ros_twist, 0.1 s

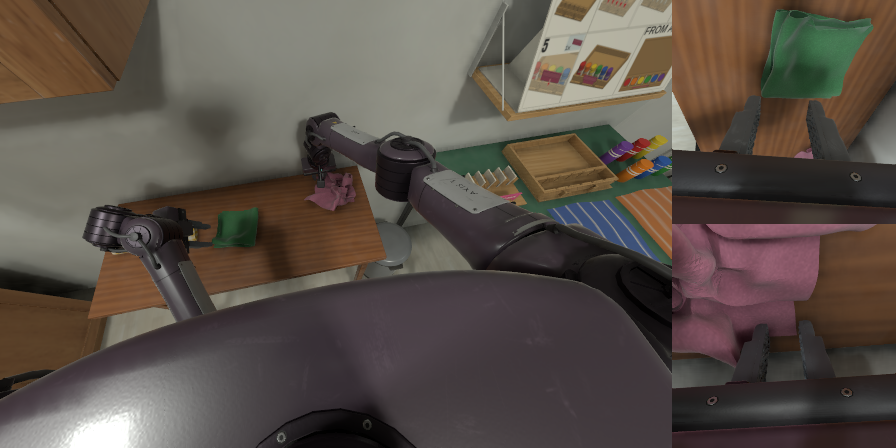R 666 -59 777, 27 0 -96, 0 100 0, 25. L 433 290 891, 25 -33 -91, 97 2 26, 40. Base. Head -12 63. Camera 118 -12 1457, 44 -9 -89, -20 -98 0

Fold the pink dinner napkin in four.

right_twist: {linear: {x: -0.003, y: 0.001, z: -0.010}, angular: {x: 0.00, y: 0.00, z: 0.00}}
right_gripper: {position: 0.025}
left_twist: {linear: {x: 0.000, y: 0.000, z: 0.000}, angular: {x: 0.00, y: 0.00, z: 0.00}}
left_gripper: {position: 0.040}
cmd_vel: {linear: {x: 0.000, y: 0.000}, angular: {z: 0.00}}
head: {pan: 0.00, tilt: 0.00}
